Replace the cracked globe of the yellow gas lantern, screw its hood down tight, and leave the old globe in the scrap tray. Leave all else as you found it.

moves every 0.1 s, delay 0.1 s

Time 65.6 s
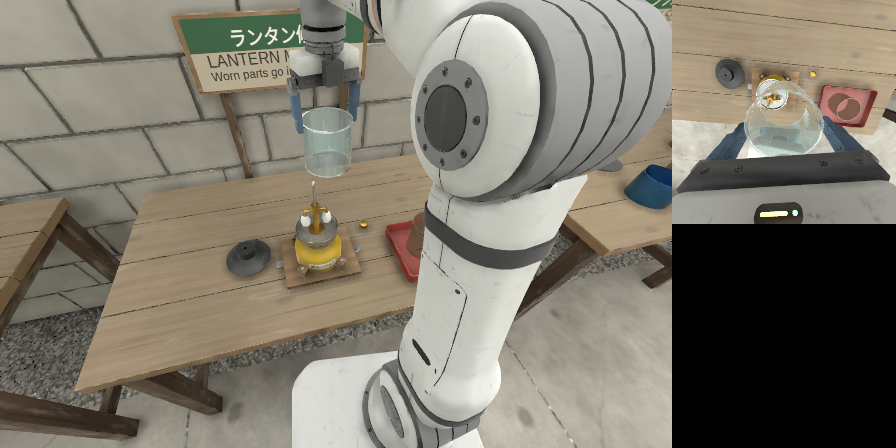C548 R490565374500600500591499542105e523515287

R487546488
R495538496
R499524499
R500510500
hold
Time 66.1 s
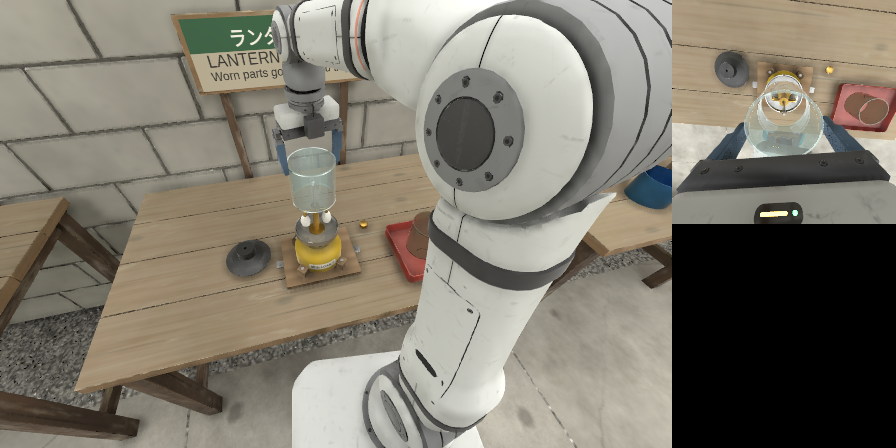C548 R484583368500600500591500542105e523514283

hold
R500508500
R500518500
R500529500
R500533500
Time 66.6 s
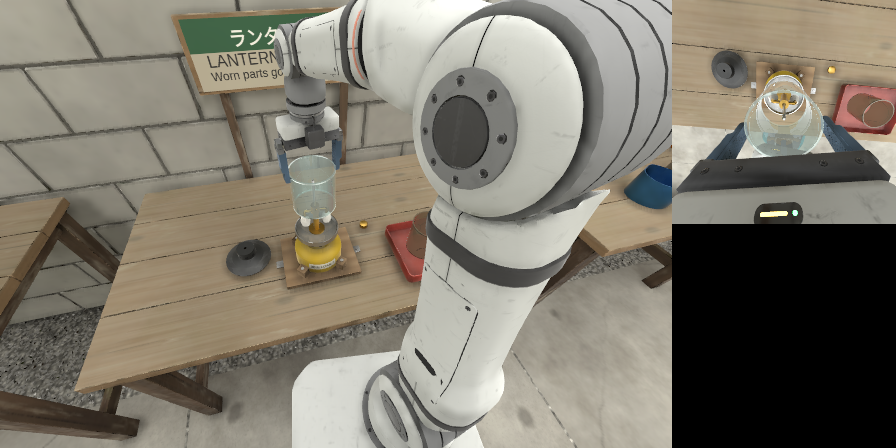C548 R484589368500600500591500542105e523514284

R500536500
R500535500
R500529500
R500521500
R500514500
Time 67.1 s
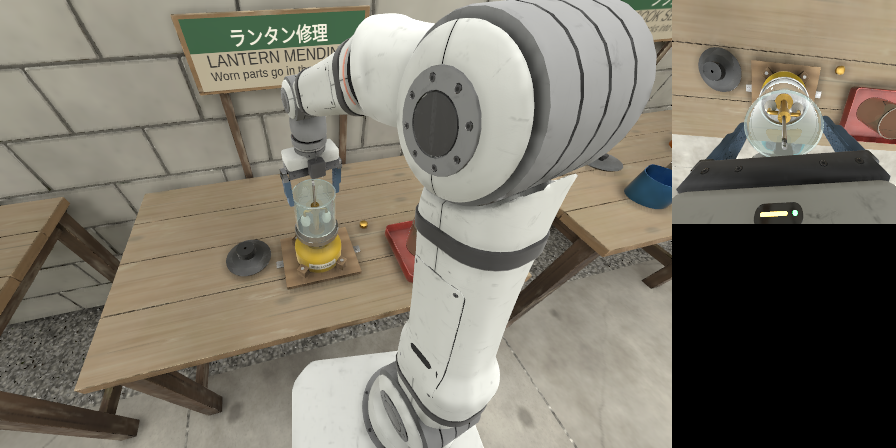C548 R484607368500600500591500542105e521515288

R500512500
R500511500
R500509500
hold
hold
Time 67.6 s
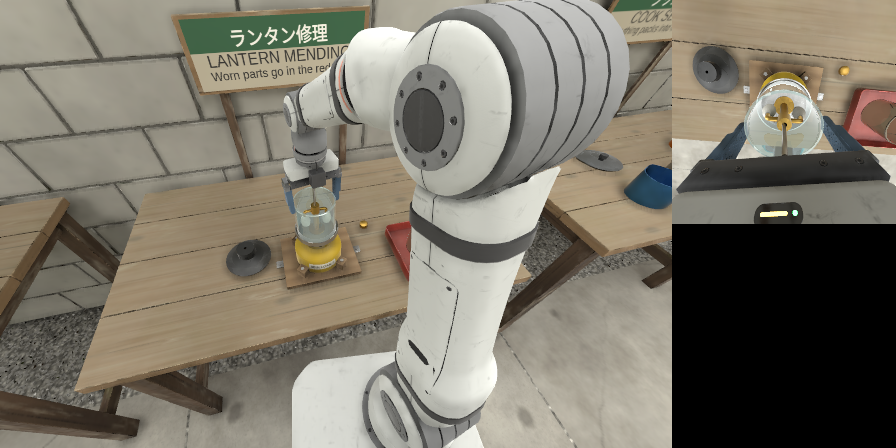C548 R484611368500600500591500542105e520516290

R500499500
hold
hold
hold
R500500500500500500510
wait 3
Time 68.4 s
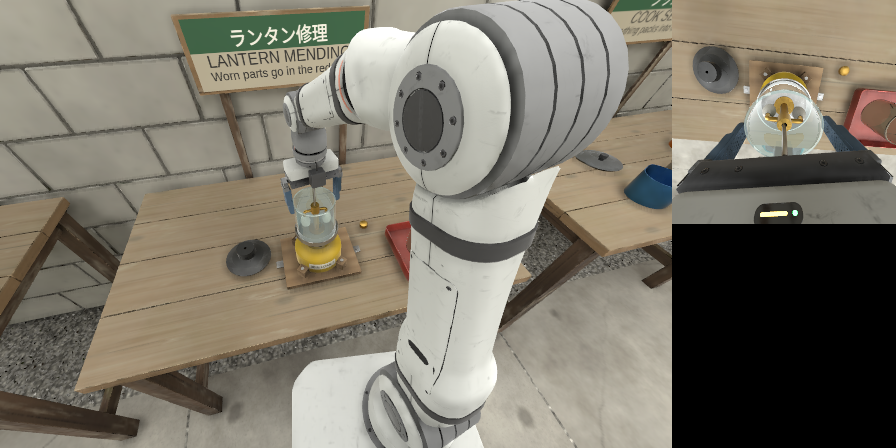C548 R484611368500600500591500542110e520516290

R500499500
R500492500
R501483499
R501466499
R499452499
